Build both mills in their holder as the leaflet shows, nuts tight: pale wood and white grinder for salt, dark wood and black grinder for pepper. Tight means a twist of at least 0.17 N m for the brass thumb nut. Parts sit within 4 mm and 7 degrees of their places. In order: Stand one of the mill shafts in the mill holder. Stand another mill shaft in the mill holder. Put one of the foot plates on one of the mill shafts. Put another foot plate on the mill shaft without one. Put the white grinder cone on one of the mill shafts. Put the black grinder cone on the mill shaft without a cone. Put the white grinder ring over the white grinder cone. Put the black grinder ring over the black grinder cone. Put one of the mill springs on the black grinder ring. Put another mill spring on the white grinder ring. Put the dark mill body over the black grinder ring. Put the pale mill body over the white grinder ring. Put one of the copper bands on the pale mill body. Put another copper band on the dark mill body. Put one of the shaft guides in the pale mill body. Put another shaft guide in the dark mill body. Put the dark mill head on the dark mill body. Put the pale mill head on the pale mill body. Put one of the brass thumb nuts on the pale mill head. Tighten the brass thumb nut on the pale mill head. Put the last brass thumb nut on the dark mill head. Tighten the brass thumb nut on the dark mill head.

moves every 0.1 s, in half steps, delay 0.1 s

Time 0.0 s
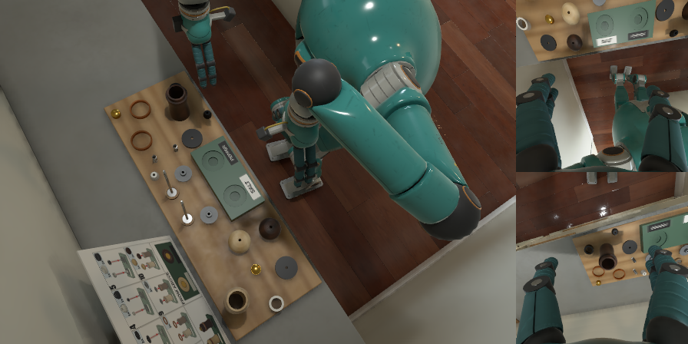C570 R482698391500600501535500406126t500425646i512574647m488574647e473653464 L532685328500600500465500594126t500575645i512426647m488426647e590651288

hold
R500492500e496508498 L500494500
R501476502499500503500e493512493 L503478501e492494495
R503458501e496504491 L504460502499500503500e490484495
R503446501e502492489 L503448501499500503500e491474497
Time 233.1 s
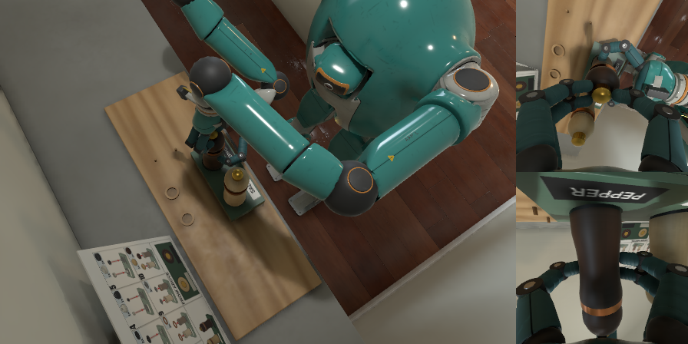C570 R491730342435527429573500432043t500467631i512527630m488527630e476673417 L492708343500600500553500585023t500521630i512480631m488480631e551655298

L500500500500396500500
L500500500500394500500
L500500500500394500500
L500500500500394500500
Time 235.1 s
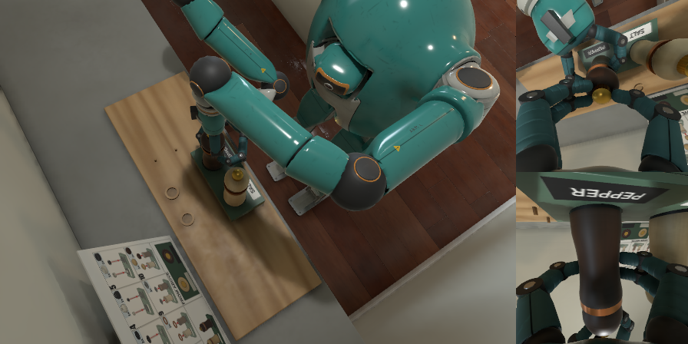C570 R491730342435527429573500432043t500467631i512527630m488527630e476673417 L493708343500600499525499403023t500521629i512480631m488480631e552648299

L500500500500474500500
L500500500500482500500
L500500500500482500500
L500500500500482500500
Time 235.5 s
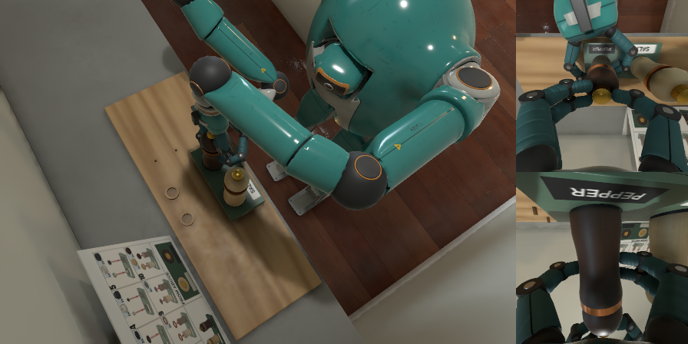C570 R491730342435527429573500432043t500467631i512527630m488527630e476673417 L493708343501600499551499414023t500521629i512480631m488480631e552648299

L498500501500484500500
L498500501500484500500
L502504506502486499500e502462511
L501502504500484500500e508404531
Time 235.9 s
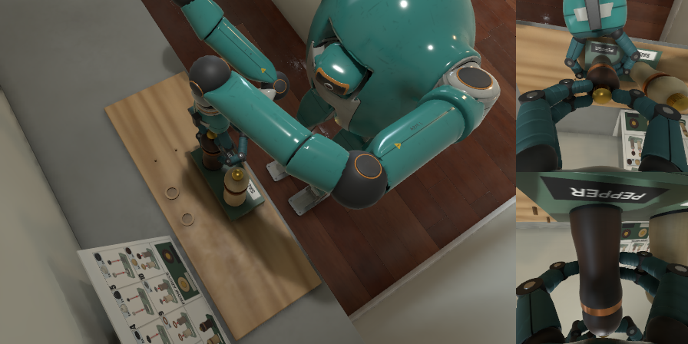C570 R491730342435527429573500432043t500467631i512527630m488527630e476673417 L493708343501600500563499422023t500521629i512480631m488480631e552644300

L499498498498482501500t500500501e511392543
L498498494501480502500e511420538
L497498495501486502500
Le502484511
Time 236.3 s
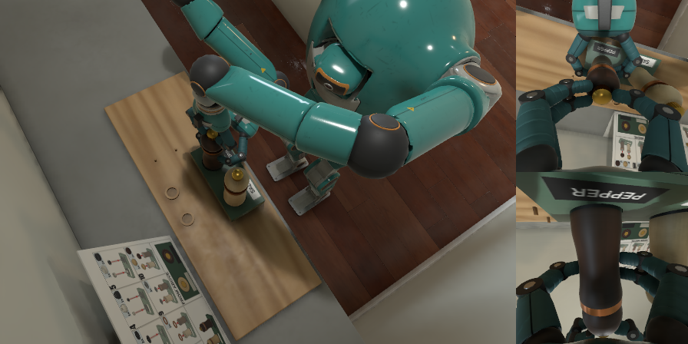C570 R491730342435527429573500432043t500467631i512527630m488527630e476673417 L493708343500600500572500430024t500521630i512480631m488480631e554628307

L500500500
hold
hold
L500498500t500498500i500502500m500502500
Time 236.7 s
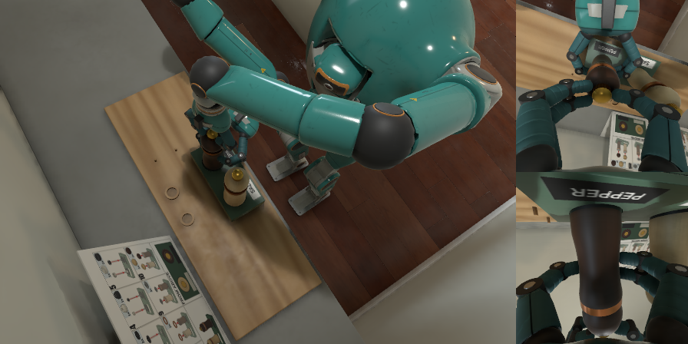C570 R491730342435527429573500432043t500467631i512527630m488527630e476674417 L492708343500600500573500432024t500521630i512480631m488480631e554626308

L500498500500504500500t500495500i500505500m500505500
L500498500500510500500i500505500m500505500
L500500500500516500500t500500499i500505500m500505500
L500500500500536500500t500500499i500501500m500501500
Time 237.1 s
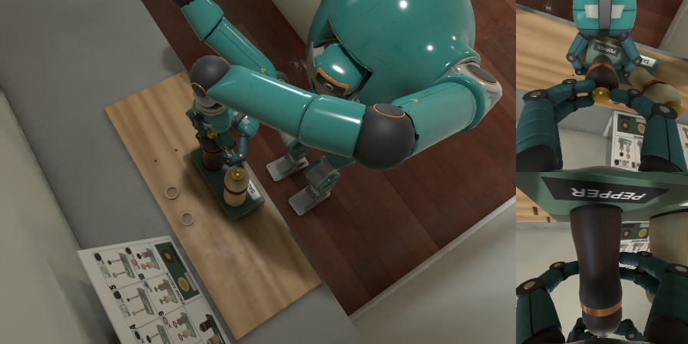C570 R491730342435527429573500432043t500467631i512527630m488527630e476674417 L493708343500600500570500428018t500519631i512484631m488483631e554626308

L500500500499558498500t500496497i500502498m500503498
L500500500499582498500t500491495i500505497m500505497
L500500500500600500500t500490494i500507496m500507496
L500500500500608500500t500491495
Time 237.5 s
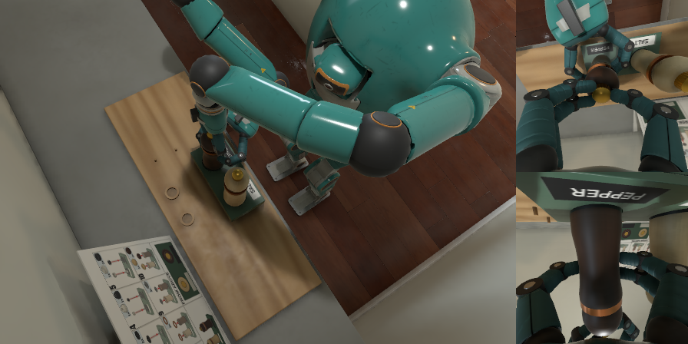C570 R491730342435527429573500432043t500467631i512527630m488527630e476674417 L493708343500600500526499403016t500518629i512485630m488484631e554629306

L500500500500610500500t500490496i500508497m500508496
L499500498500610500500i500508496
L501500497500610500500
L500500500499610498500
